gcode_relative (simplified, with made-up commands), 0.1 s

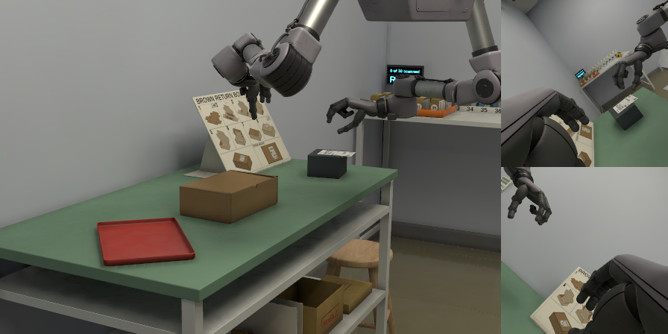R 373 -100 1042, 52 48 -71, 52 48 71, 31, tips 15 24 124, 23 70 126, 5 70 126, -11 40 66, -27 38 59. L 369 213 1123, 20 -37 -91, -43 80 -42, 72, tips 15 -3 125, 24 -91 126, 5 -91 125, -11 -40 66, -27 -38 60. Base. Camera -1229 1516 1379, 77 -61 -21, -62 -78 0

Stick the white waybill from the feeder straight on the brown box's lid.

T1 G91 G1 X0.0 Y0.0 Z0.0 A0.0 B0.0 C0.0 S31.1
M100 (base) 8.5 -22.5 -2.5
